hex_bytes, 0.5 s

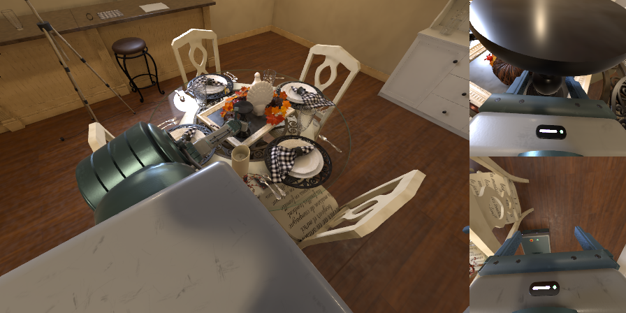R 687 535 109, 0 100 0, 57 0 -82, 110. L 46 759 858, 33 50 80, 93 0 -38, 76. Camera 1619, 0 79 62, 100 0 0

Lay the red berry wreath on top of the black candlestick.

7FC8017FD8008008000008228622EC7B17A38BEACE
